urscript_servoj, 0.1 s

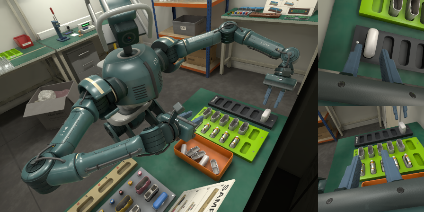R joints 91 60 -87 119 144 -37 122, 393 -46 189, 1 94 -33, 100 0 1, 36. L joints 107 51 -121 66 -34 74 -89, 550 295 76, 1 -61 -79, -100 0 -1, 32. Torso joints 265. Base. Camera 667 -430 643, -59 50 -63, 73 67 -15
servoj([1.5799, 1.0541, -1.5198, 2.0826, 2.5126, -0.6544, 2.1370]) # right
rq_move(171) # right
servoj([1.8726, 0.8833, -2.1109, 1.1518, -0.6006, 1.2912, -1.5471]) # left
rq_move(180) # left
set_torso([0.265])
set_base([0.000, 0.000, 0.0000])

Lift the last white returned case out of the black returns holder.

servoj([1.8119, 0.8769, -2.1035, 1.1565, -0.6056, 1.2405, -1.5704]) # left
